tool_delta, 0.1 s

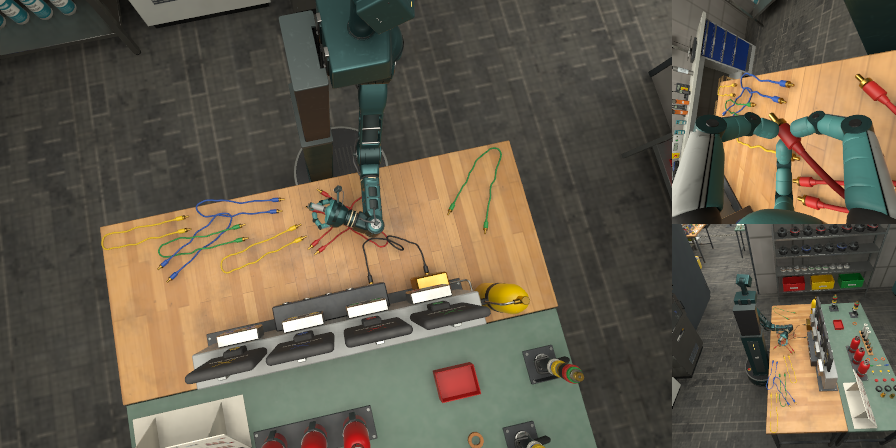R -85 1363 251, -78 57 27, 53 82 -19, 16, tips 0 -15 134, 15 8 135, -15 8 135. Base. Camera 1482, 0 99 14, 100 0 0

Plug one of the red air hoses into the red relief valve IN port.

R499465460524498498485t500501500i490496493m510496493 B500500500
